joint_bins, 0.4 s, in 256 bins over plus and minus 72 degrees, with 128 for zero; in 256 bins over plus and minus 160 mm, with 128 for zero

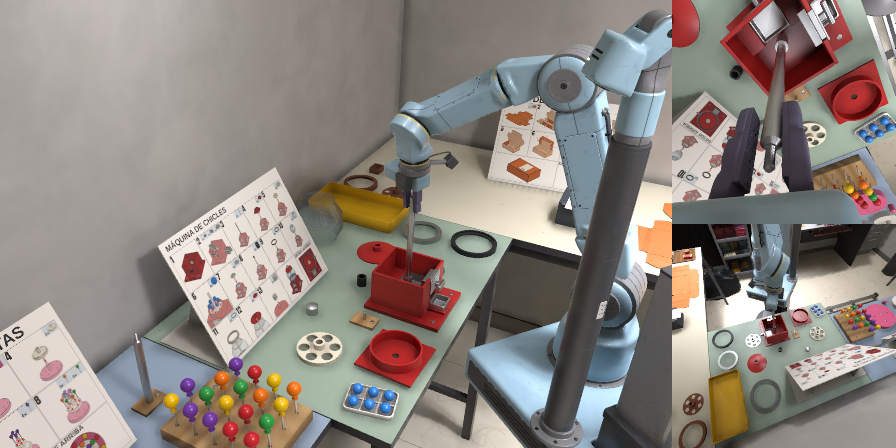R joints -33 15 1 109 -26 69 -87, 424 218 264, 2 -10 -99, -97 -26 1, 20. Torso joints 510. Base. Camera -616 843 918, 80 -33 -50, -38 -92 0

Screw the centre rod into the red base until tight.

136 127 133 129 137 124 98 0 128 128 128 128
